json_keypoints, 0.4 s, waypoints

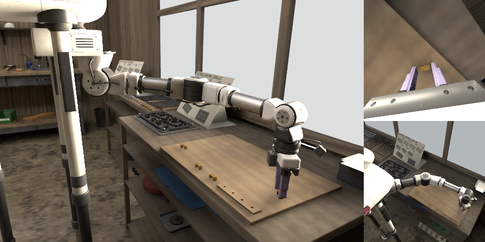R 613 -557 36, 0 0 -100, -57 -82 0, 36. Base. Camera 34 -1001 434, 47 84 -28, 87 -49 1
{"arm": {"points": [612.5, -557.3, 155.7, 628.9, -534.4, 35.7, 596.9, -580.1, 35.6]}, "base": [0.0, 0.0, 0.000]}

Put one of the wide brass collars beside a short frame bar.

{"arm": {"points": [612.6, -557.4, 153.8, 618.8, -549.2, 33.8, 607.3, -565.6, 33.8]}}
